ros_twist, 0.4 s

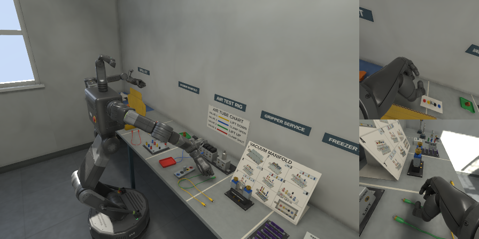R 438 -613 59, 44 -8 -89, -19 -98 0, 11, tips 17 28 106, 18 66 108, 6 43 74, -10 40 66, -22 39 60. L 514 445 371, 39 -66 -64, -86 -50 -1, 7, tips 18 -31 107, 18 -63 108, 6 -43 74, -10 -41 66, -21 -39 60. Base. Camera -371 -1340 924, 55 73 -41, 81 -59 3

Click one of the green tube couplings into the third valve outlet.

right_twist: {linear: {x: 0.013, y: -0.002, z: -0.020}, angular: {x: 0.00, y: 0.00, z: 0.00}}
right_gripper: {position: 0.012}
right_thumb: {thumb_x: 0.000, thumb_y: 0.000, thumb_z: 0.000}
right_index: {index_x: 0.000, index_y: 0.000, index_z: 0.000}
right_middle: {middle_x: 0.000, middle_y: 0.000, middle_z: 0.000}
right_ring: {ring_x: 0.000, ring_y: 0.000, ring_z: 0.000}
right_little: {little_x: 0.000, little_y: 0.000, little_z: 0.000}
left_twist: {linear: {x: -0.001, y: 0.000, z: 0.000}, angular: {x: 0.00, y: 0.00, z: 0.00}}
left_gripper: {position: 0.008}
left_thumb: {thumb_x: 0.000, thumb_y: 0.000, thumb_z: 0.000}
left_index: {index_x: 0.000, index_y: 0.000, index_z: 0.000}
left_middle: {middle_x: 0.000, middle_y: 0.000, middle_z: 0.000}
left_ring: {ring_x: 0.000, ring_y: 0.000, ring_z: 0.000}
left_little: {little_x: 0.000, little_y: 0.000, little_z: 0.000}
cmd_vel: {linear: {x: 0.000, y: 0.000}, angular: {z: 0.000}}
